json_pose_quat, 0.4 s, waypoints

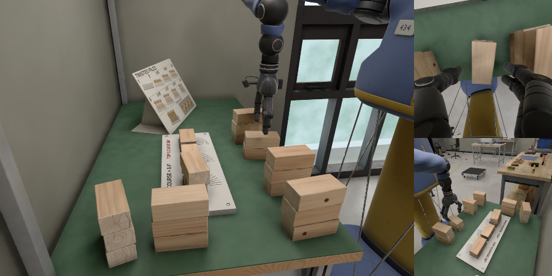R 496 -217 137, 0 0 -100, -36 -93 0, 86, tips 0 -55 177, 15 53 178, -15 53 178. Base. Camera 961 539 486, -29 -86 -43, -95 32 0
{"arm": {"position": [0.496, -0.217, 0.137], "rotation": [0.001, 0.983, -0.184, 0.000], "gripper": 0.086, "thumb": [0.000, -0.055, 0.177], "index": [0.015, 0.053, 0.178], "middle": [-0.015, 0.053, 0.178]}, "base": [0.000, 0.000, 0.000]}

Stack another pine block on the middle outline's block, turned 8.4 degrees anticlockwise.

{"arm": {"position": [0.498, -0.217, 0.103], "rotation": [0.001, 0.983, -0.184, -0.005], "gripper": 0.070, "thumb": [0.000, -0.046, 0.177], "index": [0.015, 0.045, 0.178], "middle": [-0.015, 0.045, 0.178]}}
